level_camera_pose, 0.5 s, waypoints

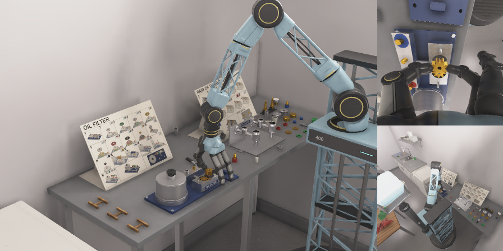R 101 1137 2034, 0 100 0, 74 0 -67, 29, tips 0 -29 158, 30 95 176, 0 24 161, -30 95 176. Base. Camera 1209, 0 41 91, 100 -1 0
R525784758500600500574500433029t500500500i500500500m500500500r500500500 B500500500

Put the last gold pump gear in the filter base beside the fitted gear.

R525788758499600501575502434015t500513494m500480490r500501500
